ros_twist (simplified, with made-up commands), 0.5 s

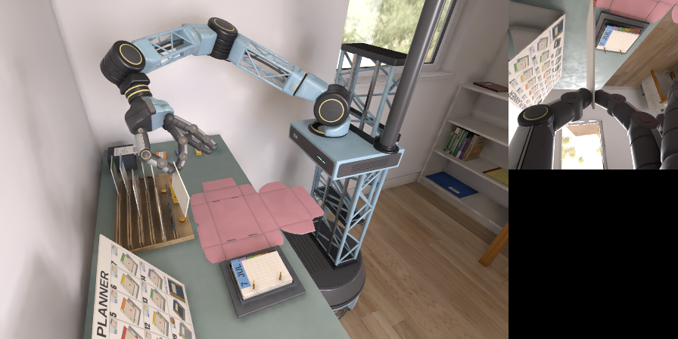R 700 249 341, -27 60 -75, -95 -27 13, 0, tips 0 -13 176, 30 109 169, 0 9 178, -30 105 171. Base. Camera 728 865 717, -31 -78 -55, -94 35 3

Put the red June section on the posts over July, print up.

twist: {linear: {x: -0.131, y: 0.180, z: -0.053}, angular: {x: 0.66, y: 0.13, z: 0.17}}
gripper: {position: 0.000}
thumb: {thumb_x: 0.000, thumb_y: 0.000, thumb_z: 0.000}
index: {index_x: 0.000, index_y: 0.006, index_z: -0.005}
middle: {middle_x: 0.000, middle_y: 0.002, middle_z: 0.001}
ring: {ring_x: 0.000, ring_y: 0.011, ring_z: -0.007}
cmd_vel: {linear: {x: 0.000, y: 0.000}, angular: {z: 0.000}}
